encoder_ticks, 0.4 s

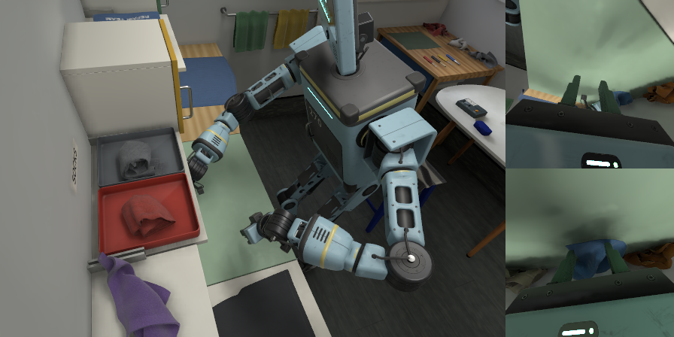R joints 80 2 -75 48 25 -46 53, 705 -23 23, 66 11 -74, -15 99 1, 54. L joints 95 66 -91 116 90 -48 -25, 453 220 136, 17 -51 -84, 94 33 0, 35. Torso joints 444. Base. Camera 697 667 1012, -30 -59 -75, -93 35 10
2960,2073,1192,2589,2329,1524,2646,54,3131,2795,1013,3369,3069,1499,1764,35,444,0,0,2048

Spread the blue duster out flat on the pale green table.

2956,2068,1192,2573,2327,1535,2644,54,3131,2795,1013,3369,3069,1499,1764,35,444,0,0,2048
